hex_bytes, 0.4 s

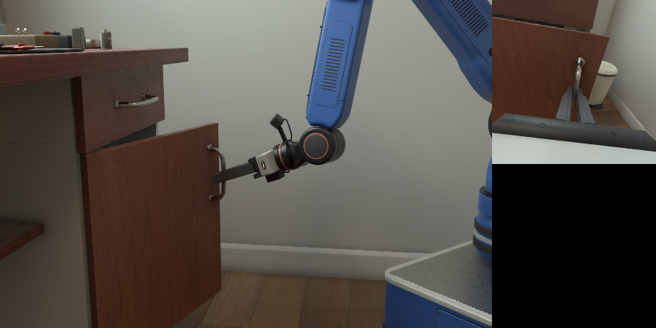R -66 322 1351, -85 35 39, 41 0 91, 11. Camera 794, 0 21 98, 100 1 0

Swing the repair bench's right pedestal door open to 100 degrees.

6676B93F16077868C7FFF
